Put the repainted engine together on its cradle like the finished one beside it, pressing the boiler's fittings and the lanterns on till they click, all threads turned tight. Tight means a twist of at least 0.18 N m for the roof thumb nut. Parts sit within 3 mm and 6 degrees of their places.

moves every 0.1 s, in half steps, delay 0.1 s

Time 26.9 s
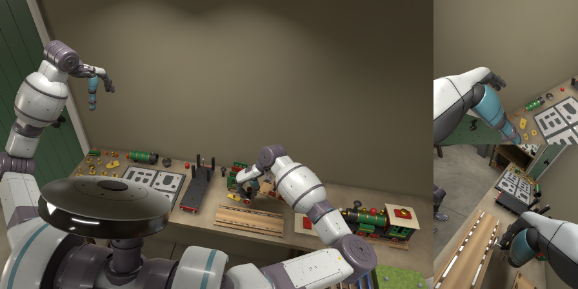C540 R534754464518598496406519529009t521544652i534573654m509574654e604712367 L382658514500600501480501402119t522514652i533371654m509370654e320688438

R397512443498486501500e490518512
R421526466498490501500e487520516
R454538481
R483530494499498503500
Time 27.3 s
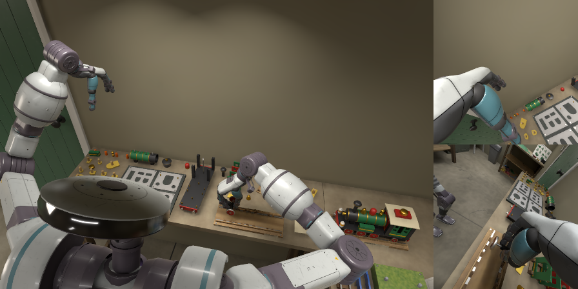C540 R518759456519598496404519522009t521544652i534573654m509574654e602715369 L382658514500600501480501402119t522514652i533371654m509370654e320688438

R494518496
hold
hold
hold
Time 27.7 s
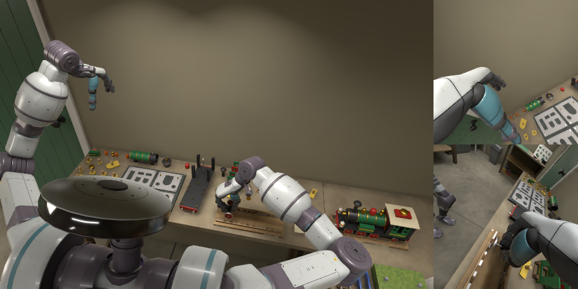C540 R517761456518598496404518521009t521544652i534573654m509574654e602716369 L382658514500600501480501402119t522514652i533371654m509370654e320688438

R498500501
hold
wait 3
R499502498498500501500
R499504498
